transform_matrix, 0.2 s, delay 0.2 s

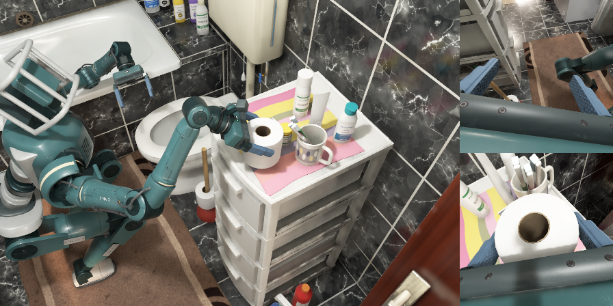R 560 -507 1026, 77 -31 -56, -37 -93 1, 101. L 366 77 762, -12 -86 -49, -93 27 -25, 110. Camera 147 -1082 1844, 29 55 -78, 88 -48 -1
right matrix: 0.520 -0.368 0.771 0.560 -0.195 -0.930 -0.312 -0.507 0.831 0.012 -0.555 1.026; gripper: 0.101
left matrix: -0.350 -0.929 -0.121 0.366 -0.429 0.274 -0.861 0.077 0.833 -0.249 -0.495 0.762; gripper: 0.110

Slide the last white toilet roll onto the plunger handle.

right matrix: 0.533 -0.278 0.799 0.547 -0.148 -0.961 -0.235 -0.432 0.833 0.007 -0.553 1.034; gripper: 0.100
left matrix: -0.350 -0.929 -0.121 0.366 -0.429 0.274 -0.861 0.077 0.833 -0.249 -0.494 0.762
